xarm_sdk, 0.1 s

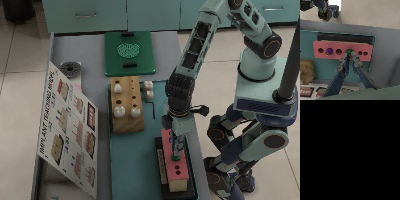R 272 488 144, 1 1 -100, -60 80 0, 9. Camera 155 1427 1318, 15 -69 -71, -98 -21 0
arm.set_servo_cartesian([271.6, 488.0, 143.8, 179.9, 0.5, -142.8])
arm.set_gripper_position(52)

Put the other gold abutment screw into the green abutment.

arm.set_servo_cartesian([271.6, 488.0, 137.8, 179.9, 0.5, -142.8])
arm.set_gripper_position(1)
